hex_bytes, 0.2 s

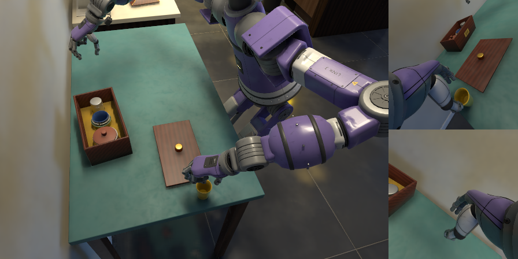R -399 668 921, 0 100 0, -93 0 -37, 51, tips 15 13 124, 24 80 125, 6 80 125, -10 40 66. L 61 717 395, 0 100 0, 97 0 -23, 61, tips 15 -9 124, 24 -85 125, 6 -85 125, -10 -41 66. Base. Camera 820, 3 77 63, 100 -4 0

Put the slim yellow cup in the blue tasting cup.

8008008008008008007828008008008008008008008008008008008007F18308308008008005E1800800800800800800800800800800800800800800800
